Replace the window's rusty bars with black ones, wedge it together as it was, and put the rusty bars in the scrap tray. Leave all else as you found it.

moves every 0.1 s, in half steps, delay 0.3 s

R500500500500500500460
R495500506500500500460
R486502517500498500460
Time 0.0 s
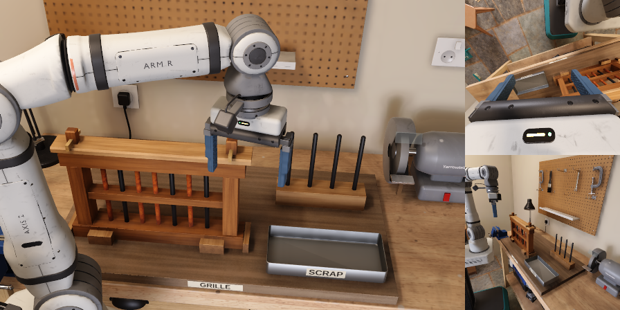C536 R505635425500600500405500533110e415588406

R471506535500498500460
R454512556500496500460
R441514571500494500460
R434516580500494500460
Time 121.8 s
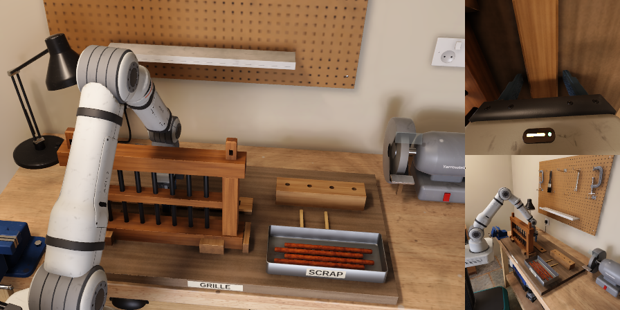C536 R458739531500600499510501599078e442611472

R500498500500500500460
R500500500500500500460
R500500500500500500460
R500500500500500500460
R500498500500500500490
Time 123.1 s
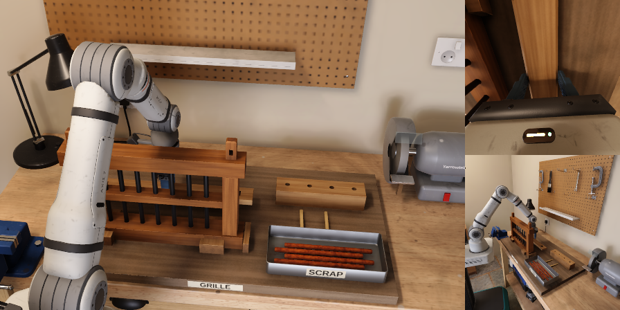C536 R458725531500600500510500599057e440604462

R501392496
R500394497
R500394497
R500394497
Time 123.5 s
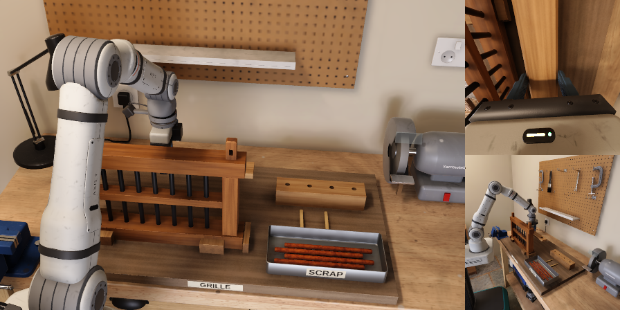C536 R458702530500600499510501599057e437597451

R499392494
R499394492
R497398479
R496406463
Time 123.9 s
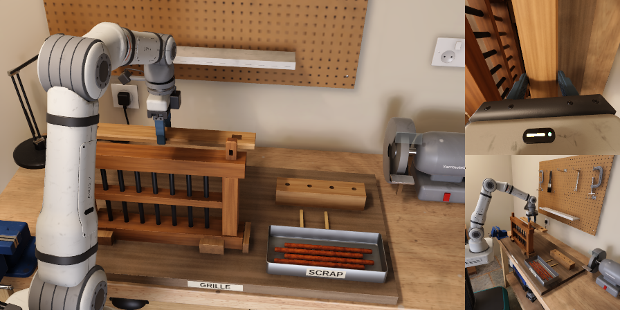C536 R458679529500600499510501599057e435594443

R494430435
R493456414
R492480406
R491496410
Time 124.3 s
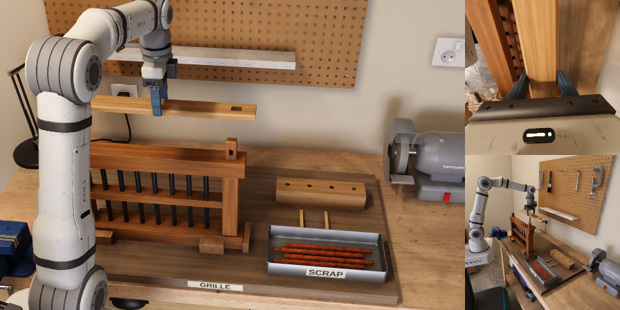C536 R457658523500600500510500599057e433590432

R493510430
R495518452
R498524475
R499524489
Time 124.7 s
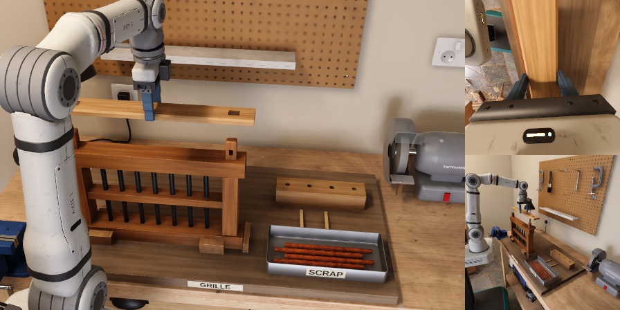C536 R455655504500600500510500599057e429588415

R500514497
hold
R500498500
hold
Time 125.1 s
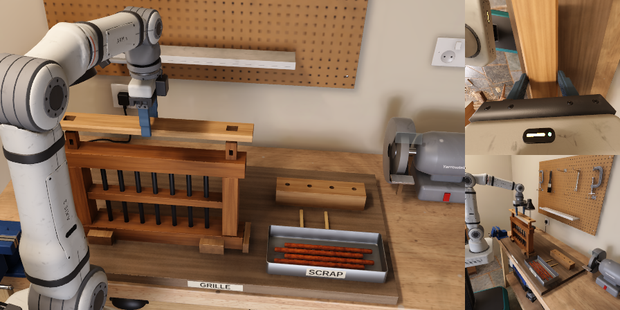C536 R455659499500600499510501599057e428588412

hold
R498504499
R498512499
R498516499
R498518499
R500526500
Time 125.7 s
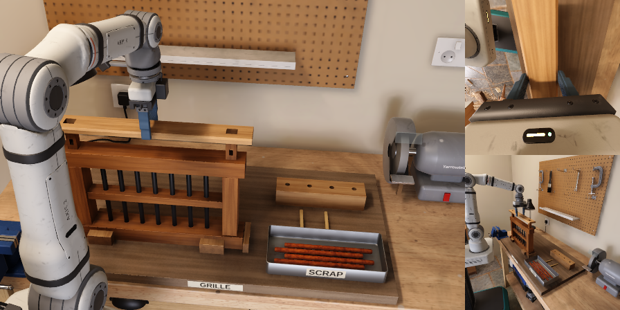C536 R454661499500600499510501599057e428588412

R500534500
R500538500
R500536500500502500500
R500530500
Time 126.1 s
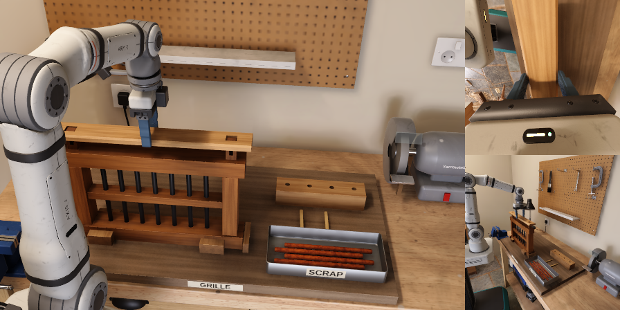C536 R454667499500600499510501599057e428588413

R500520500
R500508500
hold
R500500500
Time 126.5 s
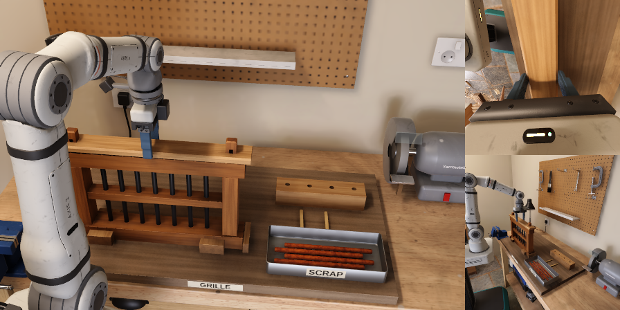C536 R454674499500600499510501599057e429588415

hold
R499502502500500500513
hold
R500498500
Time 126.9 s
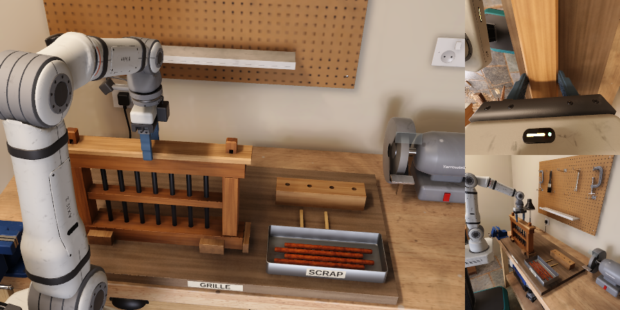C536 R454674499500600499511501599057e429588415

hold
hold
hold
R500498500
